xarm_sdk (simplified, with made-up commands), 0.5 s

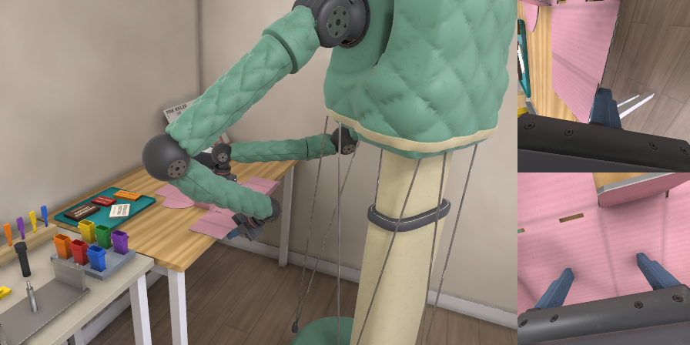R 550 287 15, 0 0 -100, 85 53 0, 100. L 332 371 -12, 60 37 -71, -60 -38 -71, 0. Base. Camera -789 1015 798, 76 -52 -39, -55 -84 3
right.set_servo_cartesian([550.4, 286.9, 14.9, -180.0, 0.0, 122.1])
right.set_gripper_position(771)
left.set_servo_cartesian([331.7, 370.6, -12.5, -135.1, -0.2, -58.0])
left.set_gripper_position(0)
base.move(0.0, 0.0, 0.0)

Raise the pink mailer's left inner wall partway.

right.set_servo_cartesian([549.1, 285.8, 9.2, -179.6, -0.1, 122.1])
right.set_gripper_position(772)
left.set_servo_cartesian([341.6, 364.4, 46.5, -138.3, -0.1, -58.0])
